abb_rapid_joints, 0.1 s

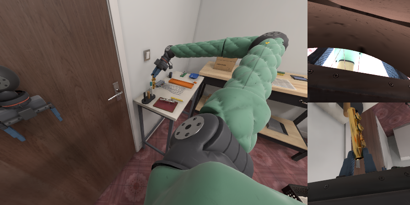R joints 41 112 -51 103 146 -66 94, 535 -718 241, 33 58 -75, -91 40 -9, 21. L joints 76 21 -63 113 85 -115 88, 639 -54 220, 0 0 -100, 0 -100 0, 110. Torso joints 632. Camera 108 -79 555, 44 -66 -60, -83 -56 0
T_ROB_R: MoveAbsJ [41.5,112.2,-50.5,102.5,146.1,-65.9,94.0], vmax, fine, tool0;
T_ROB_R: g_MoveTo 20.9;
T_ROB_L: MoveAbsJ [75.9,20.6,-62.6,112.6,85.3,-115.3,87.7], vmax, fine, tool0;
T_ROB_L: g_MoveTo 110.0;
Set_torso [631.5];

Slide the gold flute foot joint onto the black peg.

T_ROB_R: MoveAbsJ [40.6,111.1,-50.1,100.9,148.6,-65.4,98.9], vmax, fine, tool0;
T_ROB_R: g_MoveTo 13.1;
